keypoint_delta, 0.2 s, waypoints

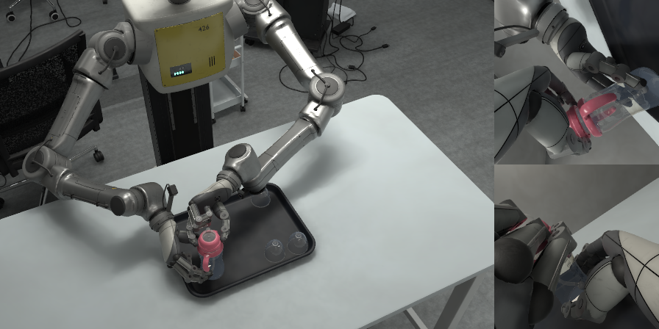R -104 1167 759, 87 44 -20, -22 0 -98, 50, tips 13 16 134, 26 81 135, 7 82 135, -11 47 60. L -101 1077 766, 13 14 -98, 99 -1 13, 31, tips 13 -17 134, 16 -81 135, 7 -48 68, -11 -47 60. Camera 1207, -1 73 68, 100 1 0

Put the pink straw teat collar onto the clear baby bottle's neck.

R500500500497501485503501514t503531493i498485497m499484495r500499500 L501500500483501497513501502t501477495i503521495m500501500r500501500
